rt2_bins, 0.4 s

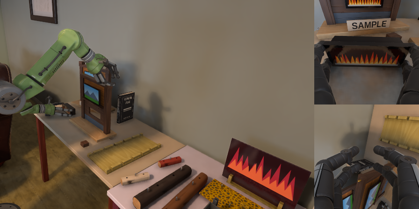R 610 -188 382, 73 -10 -68, -68 -22 -70, 24, tips 18 -20 146, 18 20 147, -18 20 147, -18 -20 147. L 630 384 22, 98 -3 -21, -3 -100 0, 126, tips 19 77 144, 18 -76 145, -18 -75 145, -18 77 145. Base. Camera 50 -963 627, 71 61 -35, 68 -73 11

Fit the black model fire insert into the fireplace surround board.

0 128 128 128 128 128 128 206 128 128 128 128 128 128 128 128 128 128 128 128 128 128 142 128 128 128 8 128 128 128 128 128 128 128 128 128 128 128 128 128 128 128
